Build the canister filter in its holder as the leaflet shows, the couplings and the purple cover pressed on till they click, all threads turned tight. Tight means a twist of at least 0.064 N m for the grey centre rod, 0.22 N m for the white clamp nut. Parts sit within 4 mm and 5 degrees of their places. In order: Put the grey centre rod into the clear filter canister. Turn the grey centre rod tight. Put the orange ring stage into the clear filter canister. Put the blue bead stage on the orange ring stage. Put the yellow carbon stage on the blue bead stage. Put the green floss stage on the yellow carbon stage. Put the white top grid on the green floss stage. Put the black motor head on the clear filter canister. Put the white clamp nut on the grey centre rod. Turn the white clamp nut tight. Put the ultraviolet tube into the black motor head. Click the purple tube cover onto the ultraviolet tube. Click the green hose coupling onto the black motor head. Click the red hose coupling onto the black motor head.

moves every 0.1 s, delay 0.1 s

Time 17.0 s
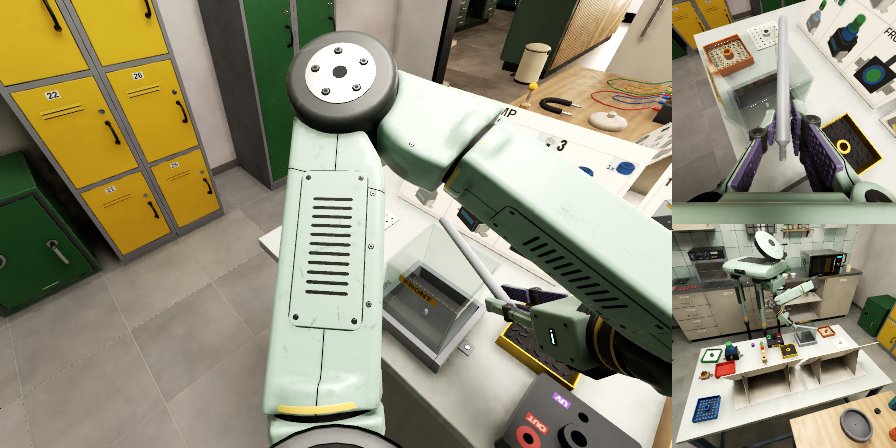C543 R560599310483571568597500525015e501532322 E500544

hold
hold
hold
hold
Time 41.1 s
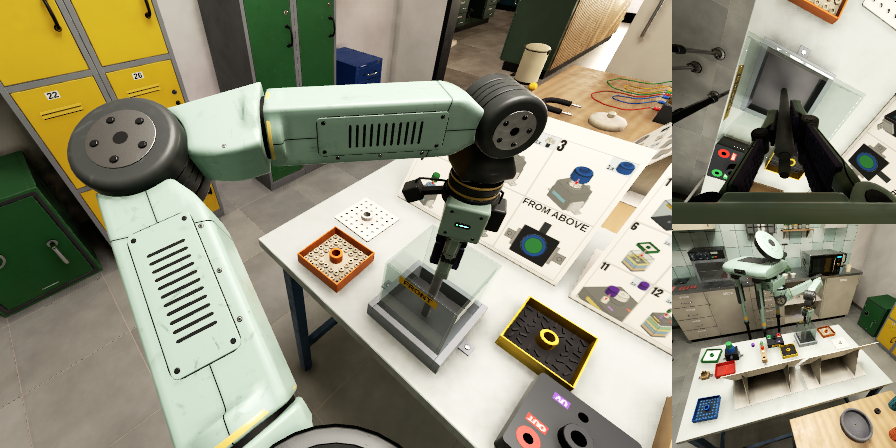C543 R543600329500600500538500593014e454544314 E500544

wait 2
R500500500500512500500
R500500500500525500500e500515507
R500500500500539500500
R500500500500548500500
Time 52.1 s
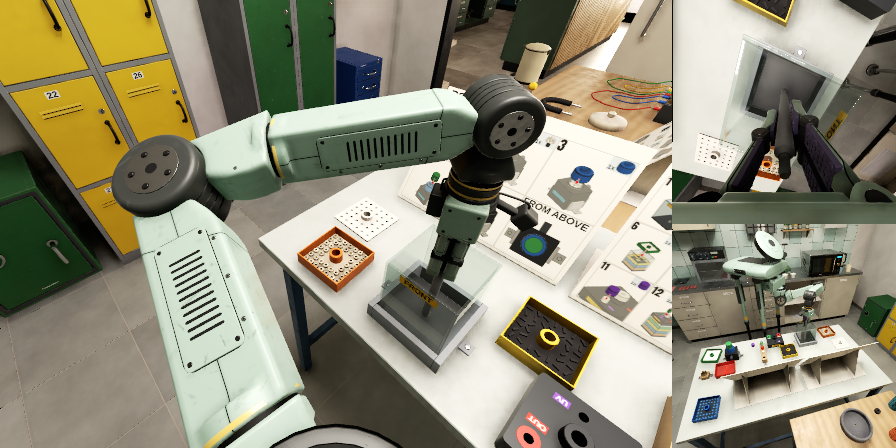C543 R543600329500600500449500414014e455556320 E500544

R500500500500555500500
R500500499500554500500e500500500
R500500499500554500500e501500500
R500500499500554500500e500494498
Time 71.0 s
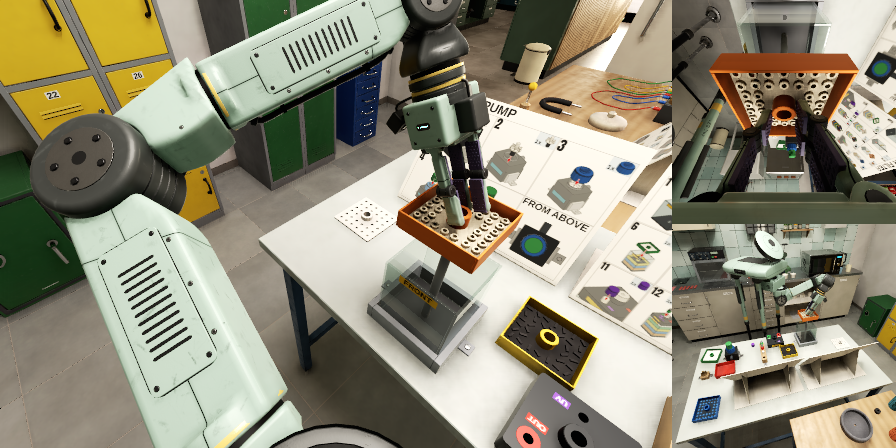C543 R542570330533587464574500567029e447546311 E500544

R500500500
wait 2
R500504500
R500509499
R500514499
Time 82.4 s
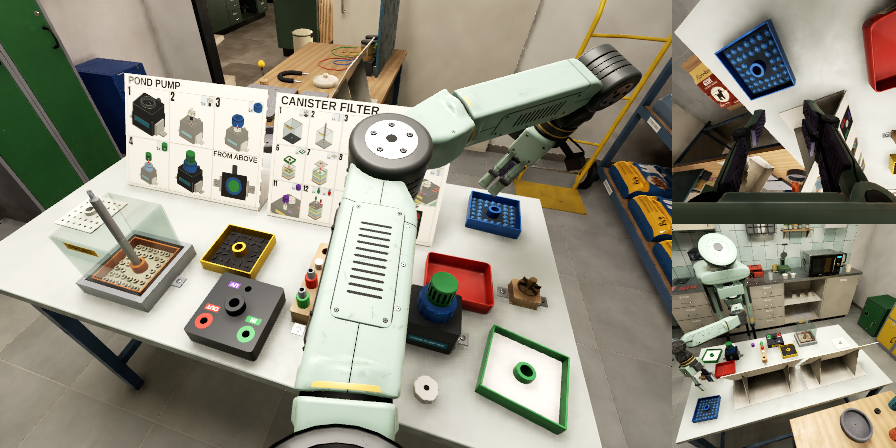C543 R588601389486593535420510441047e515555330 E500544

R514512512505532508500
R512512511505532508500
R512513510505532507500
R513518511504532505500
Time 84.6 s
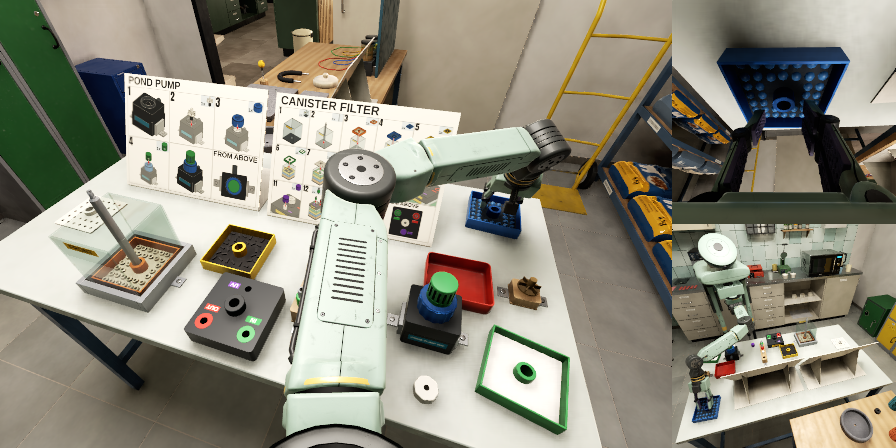C543 R600626399518587545408500538047e506568334 E500544

R500506500
R500506499
R500506500
R500504500
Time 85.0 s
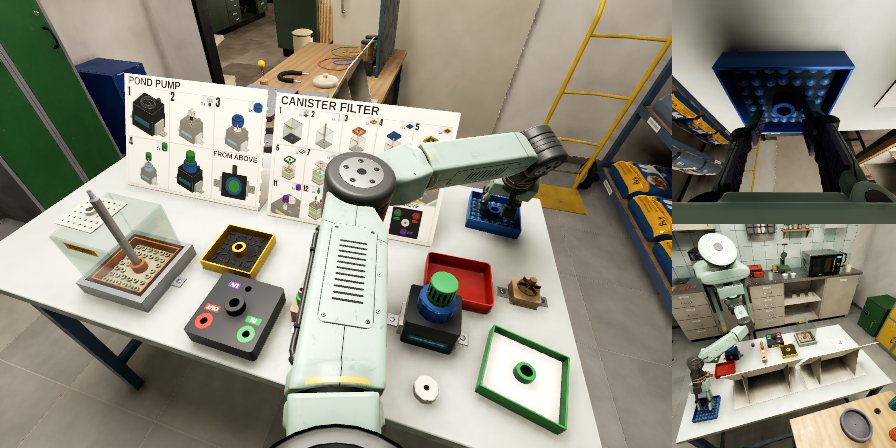C543 R600628399518587545408500538048e506570334 E500544

R500502500
hold
hold
R500500500500500500460
R500500500500500500460
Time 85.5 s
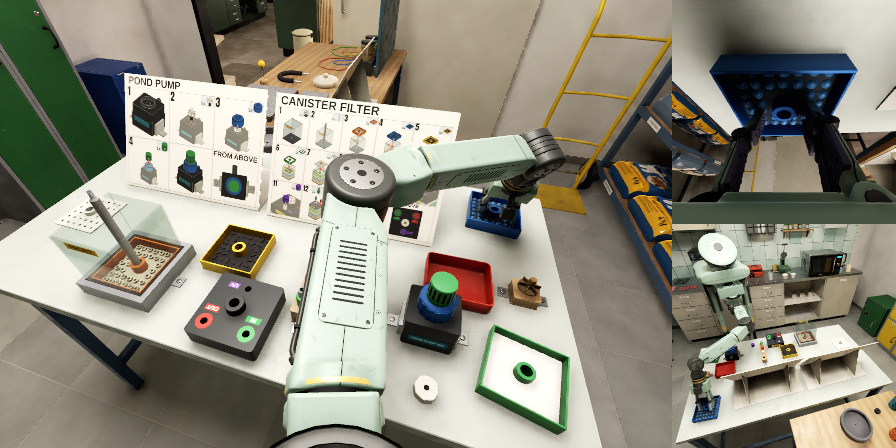C543 R600629399518587545408500538047e506570334 E500544

R500500500500500500460
R500500500500500500460
hold
hold
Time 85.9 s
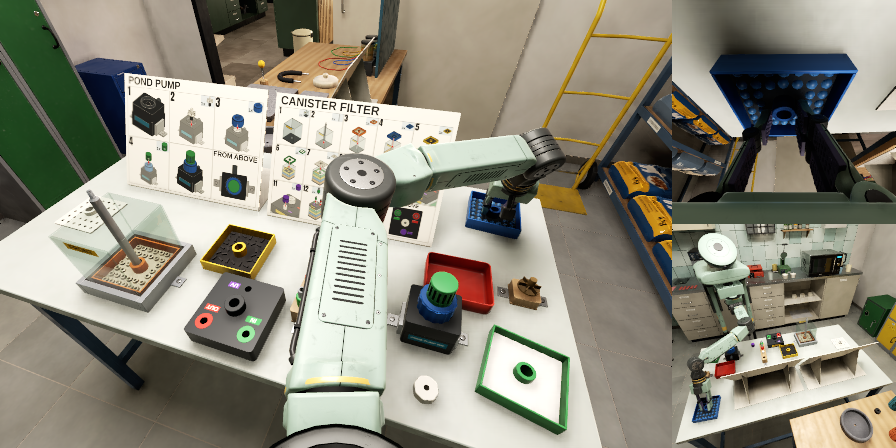C543 R600629399518587545408500538030e507570334 E500544

hold
hold
hold
hold
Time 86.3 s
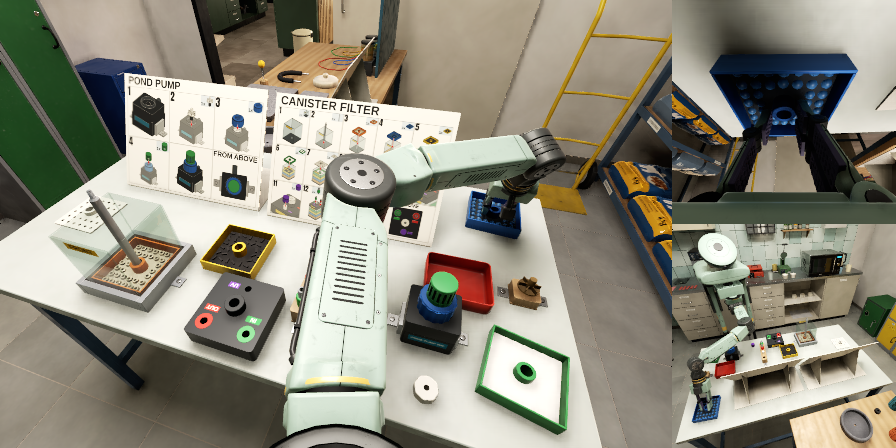C543 R600629399518587545408500538029e507570334 E500544

R500491500
R500481499
R499467496500498500500e498487498
R497459491500495500500
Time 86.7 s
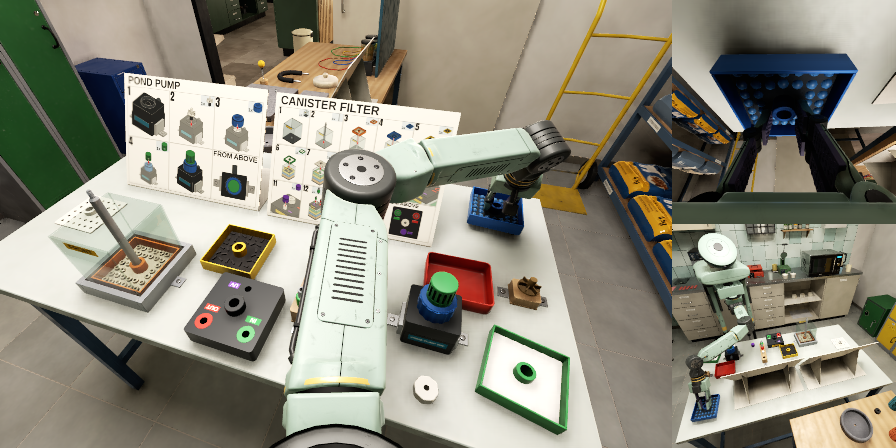C543 R600624398518587545407500538029e506568334 E500544

R493453480500491500500
R489452467500488500500
R486455458500487500500
R483461455499487500500
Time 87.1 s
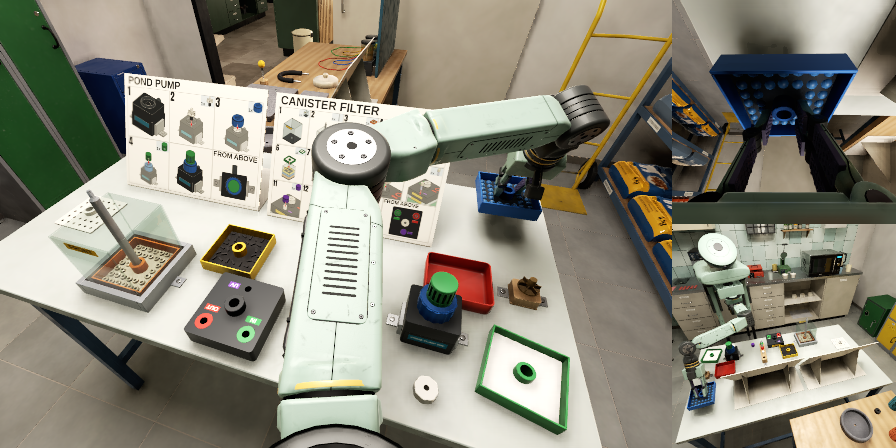C543 R597605389513587548403500525029e504558333 E500544

R472466457499488500500
R461470461499489501500e469489495
R450474469499490501500e460497496
R445479477499491501500
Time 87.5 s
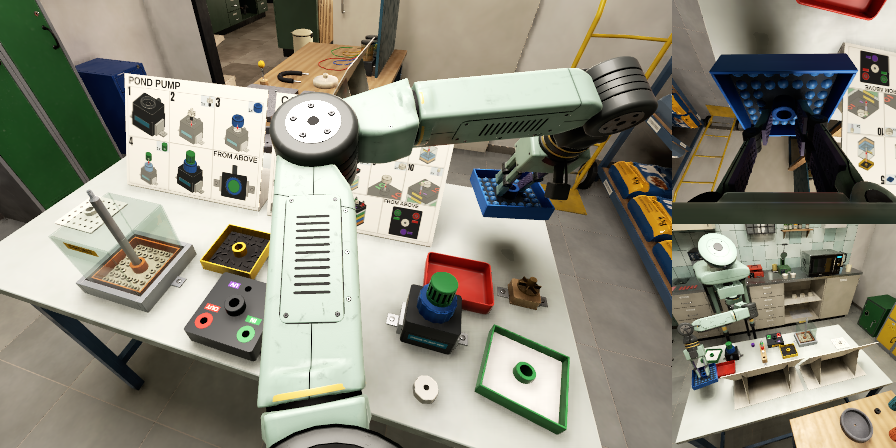C543 R584591372505587549400500510029e494548330 E500544

R441482483499488501500
R439484485499484500500
R438486488499483500500
R436487490499483501500e458493481
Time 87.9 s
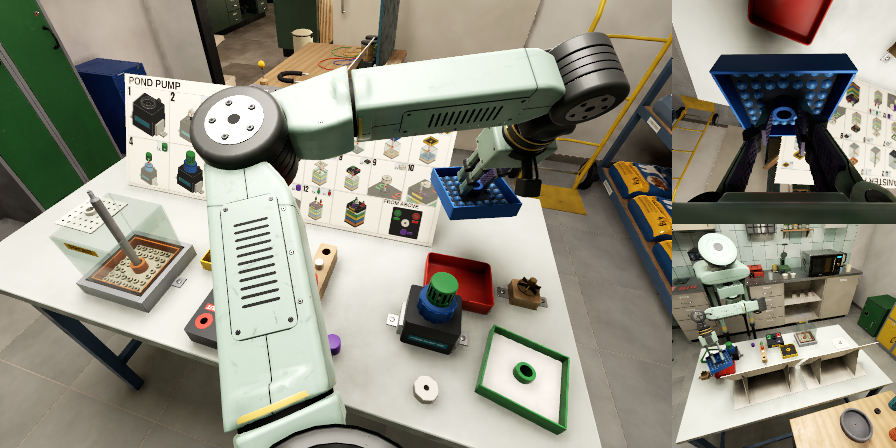C543 R560584365497587549400501492029e476545325 E500544

R435488492499484501500e458497480
R437490494499485501500
R437491495500485501500
R436491495500486500500e460493468
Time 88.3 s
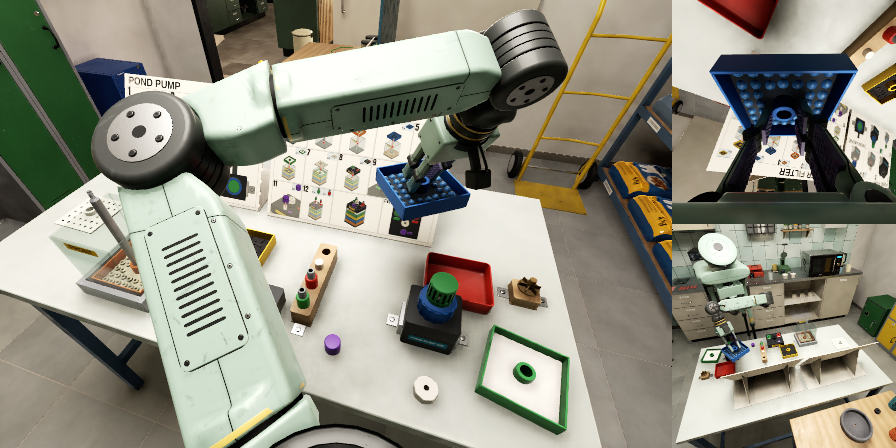C543 R531579362485587546405500468029e454543314 E500544

R436491496500487500500e460494465
R436491497499488500500e463499466
R436492498499488501500e466504468
R435492498499487501500
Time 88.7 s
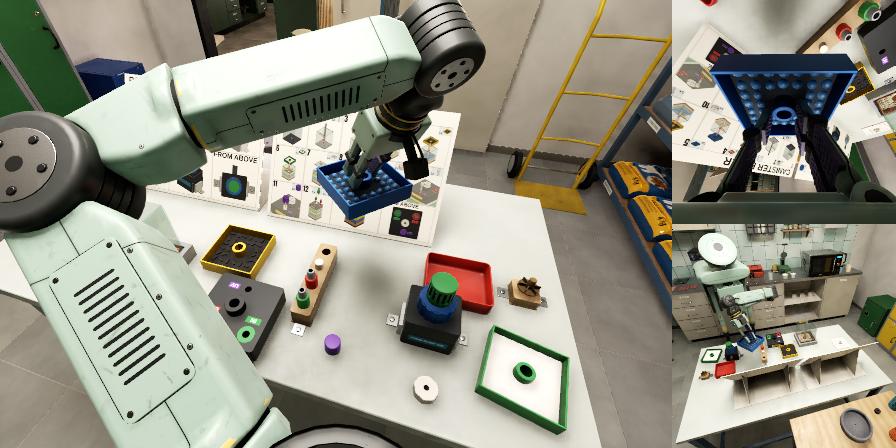C543 R508576361478588543411501454029e441542303 E500544

R436492497500487501500
R436491497500488500500
R435491497500488500500
R435491498500488500500
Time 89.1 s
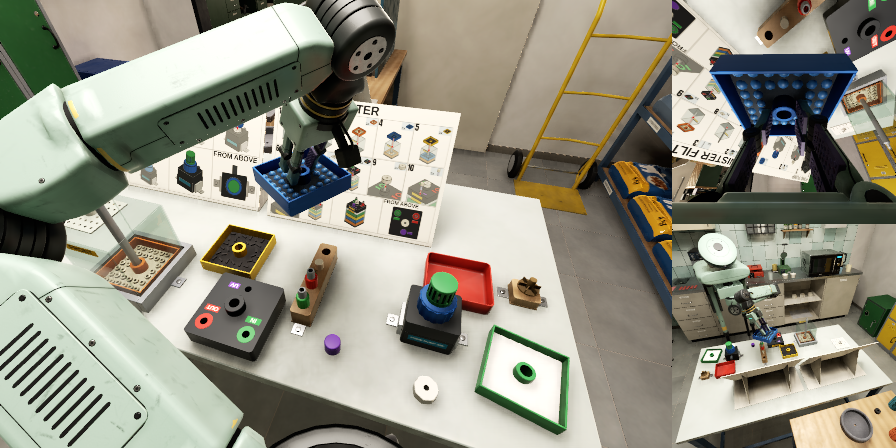C543 R478572360471588538422500438029e426544286 E500544

R436492498500487501500
R436492497500487501500e487499468
R436492497500487501500e489498470
R436491497500486501500
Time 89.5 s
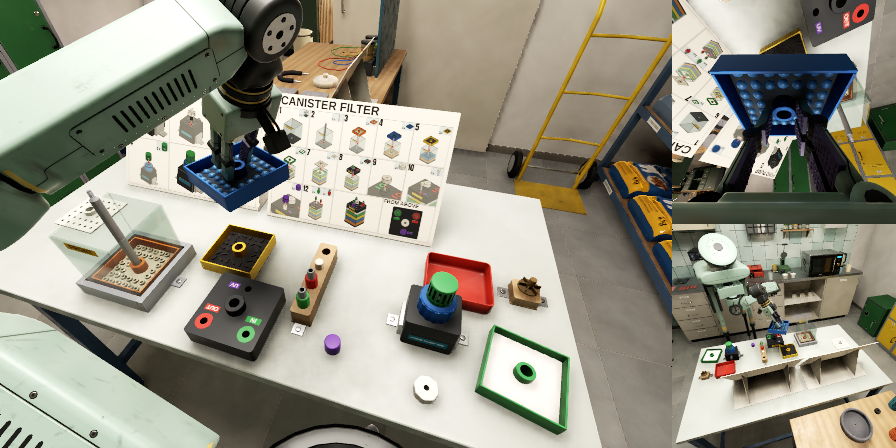C543 R452569359464588532434500425029e420545273 E500544

R438492497500485500500
R437493497500484500500
R436493497501483501500
R437493497501482501500
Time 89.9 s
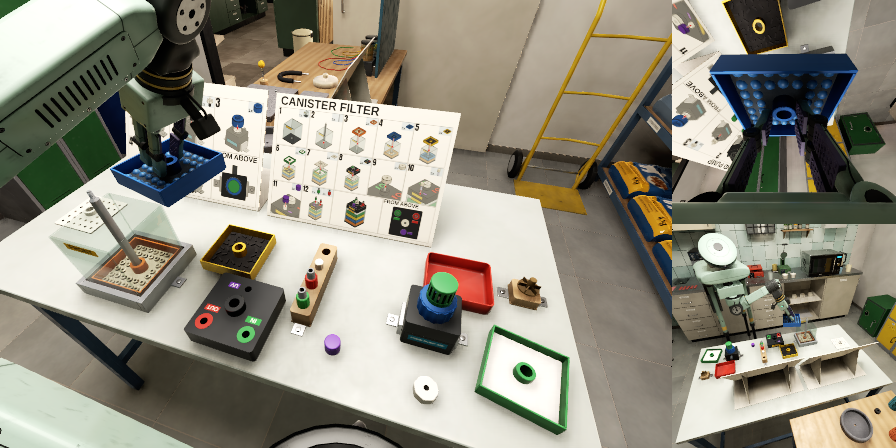C543 R429567358459588524450500413029e418545267 E500544

R437495497500486501500
R439496498500491501500
R445500498500495501500e497505496
R456504498501496501500e496508497
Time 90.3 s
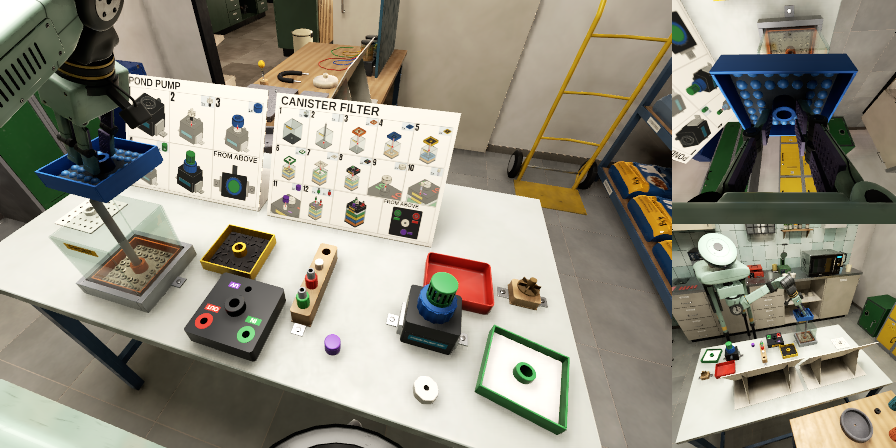C543 R404565357455588516466500406029e418544264 E500544

R475511500
R491513501
R501511501
R502506501
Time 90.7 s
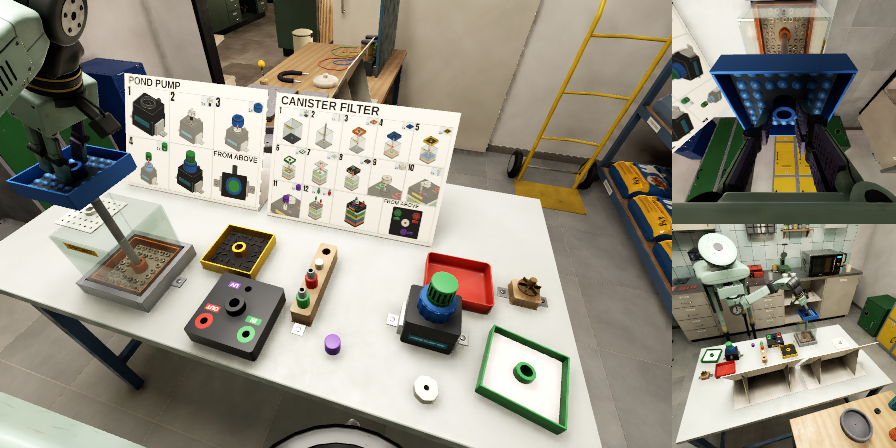C543 R394569356454587516468500405029e416548263 E500544

R501502500
hold
hold
R500504500
R500510499
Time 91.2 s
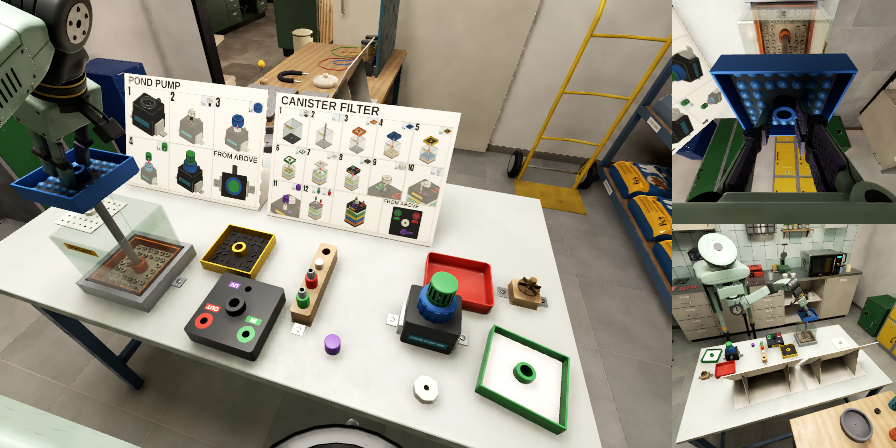C543 R395570356454587516468500405029e416548263 E500544

R500515499
R500518499
R500520500
R500522500
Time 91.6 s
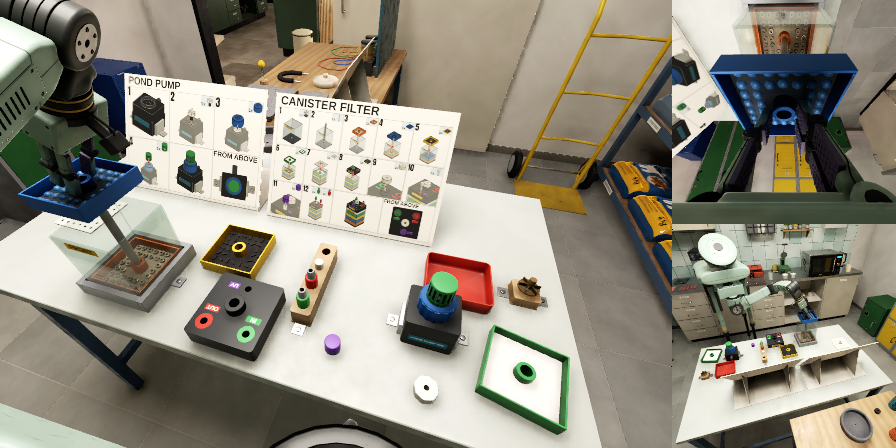C543 R395576356454587515468500405029e415551261 E500544

R500524500
R500525500
R501521500
R501517499
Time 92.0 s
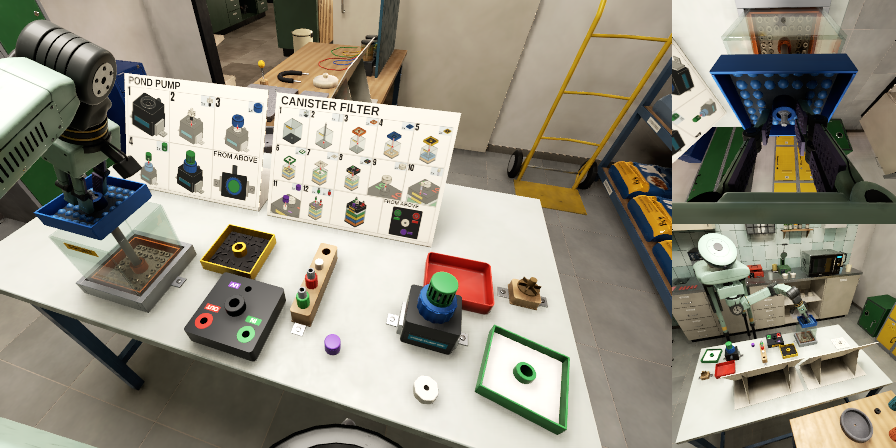C543 R395586356454587516468500405029e413556260 E500544

R500513500
R500511500
R500507500
Re499505502
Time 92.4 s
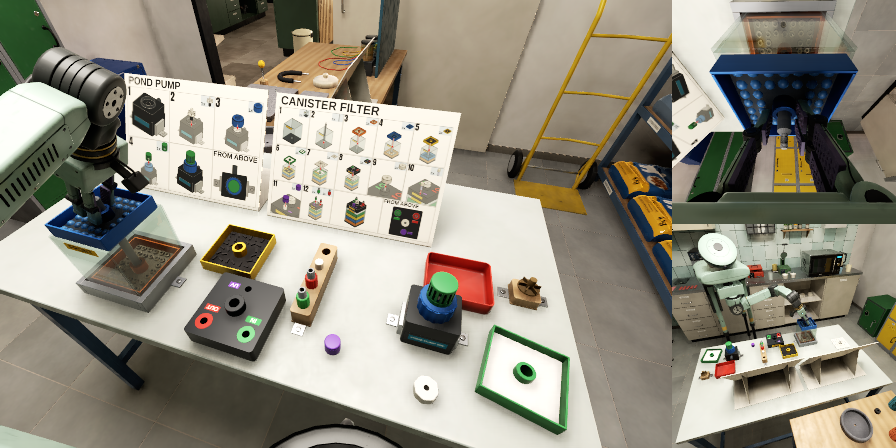C543 R395592356454587516468500405029e412558259 E500544

hold
hold
R500506500
R500514500
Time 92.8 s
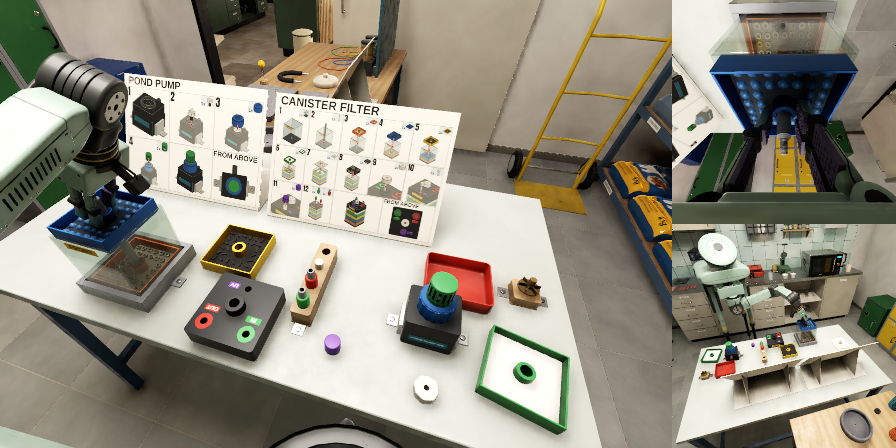C543 R395592356454587516468500405029e412560259 E500544

R500523500
R500528500
R500531500
R500531500e497517499
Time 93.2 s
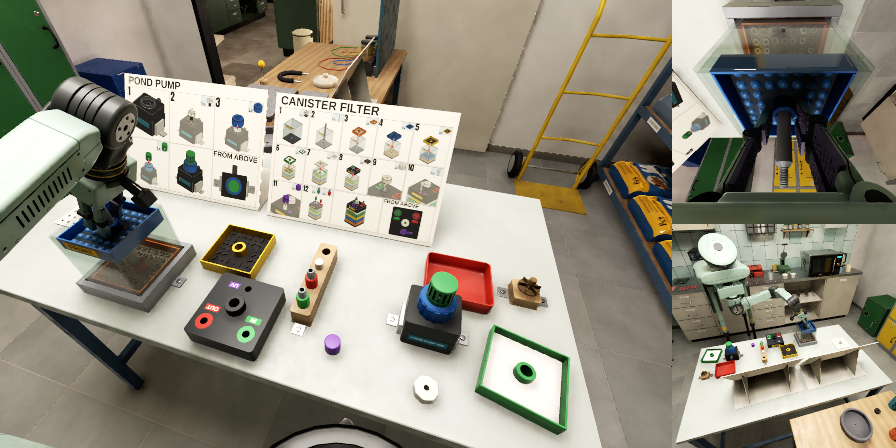C543 R395601356454587515468500405029e411563258 E500544

R500526500e498515501
R500521500e498514499
R500515499
R500510499
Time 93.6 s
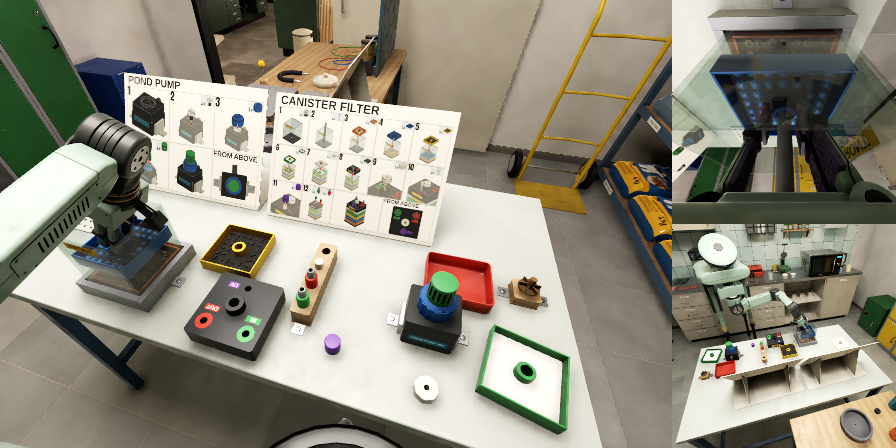C543 R395612356454587515468500405029e410569258 E500544

hold
hold
hold
R500500500500500500513
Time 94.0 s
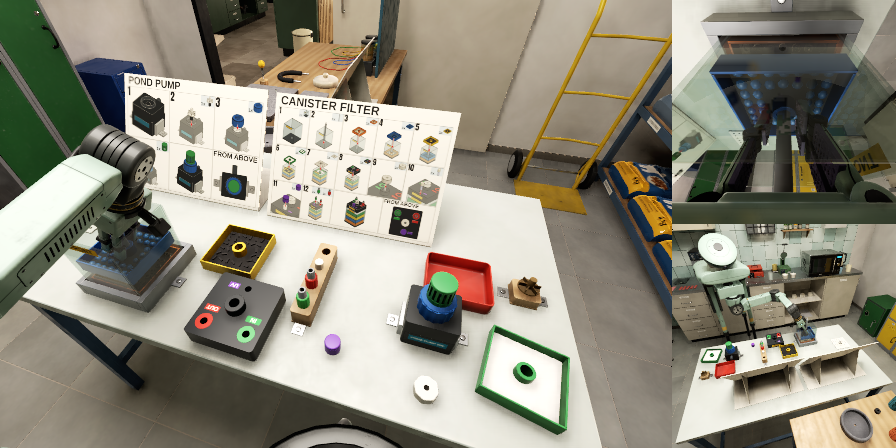C543 R395615356454587516468500405029e410571258 E500544

hold
hold
hold
hold
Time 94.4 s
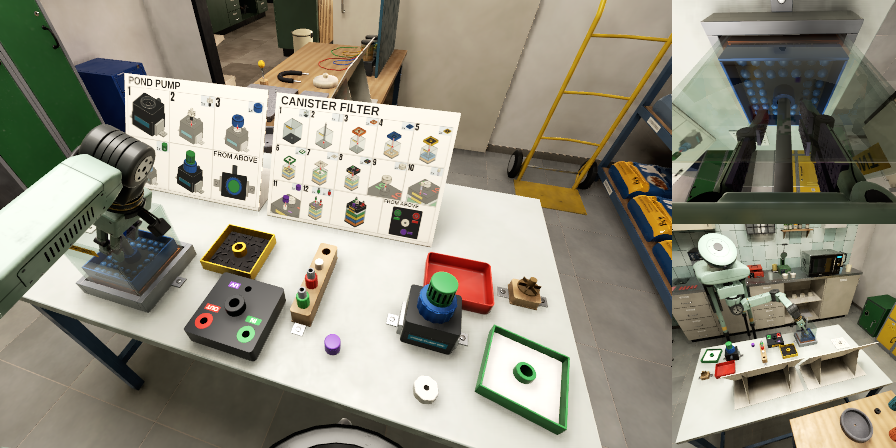C543 R395615356454587516468500405042e410571258 E500544

hold
R504493499
R509484498
R514473496
R517467494
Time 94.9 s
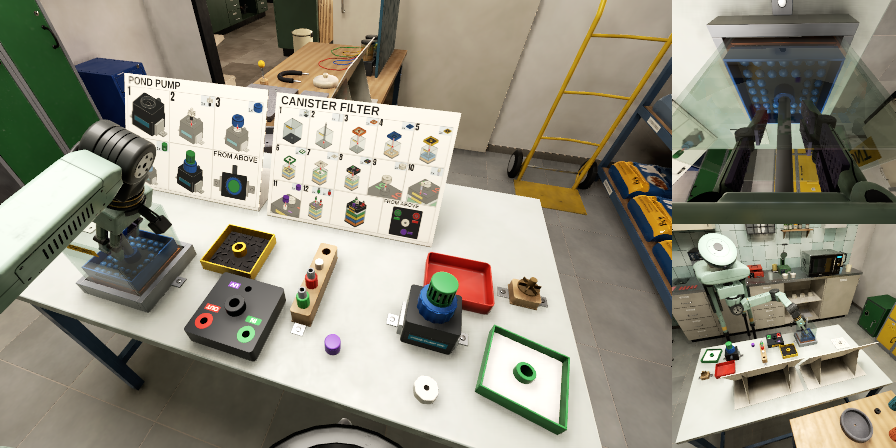C543 R396612356454587516468500405042e410569257 E500544

R519463493
R520461493e506471500
R521460494e509464500
R524463496499499500503e509468502
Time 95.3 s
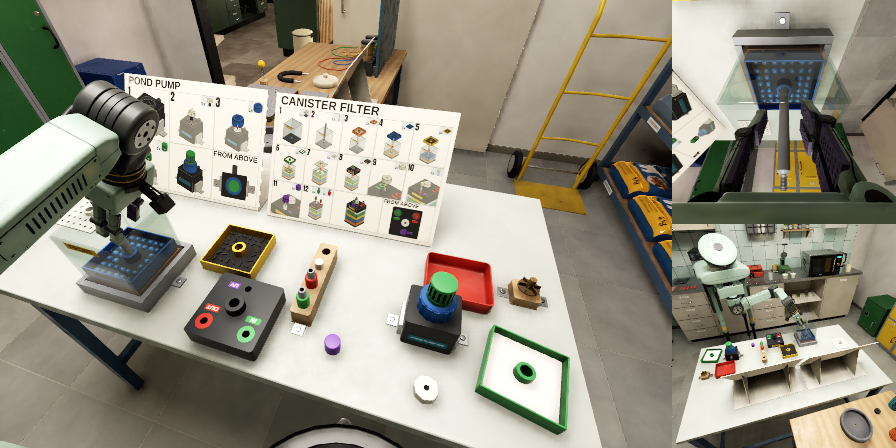C543 R404597353454587516468500405042e411560257 E500544

R534478504
R545496514500500500506
R549514521500500500500
R550525523
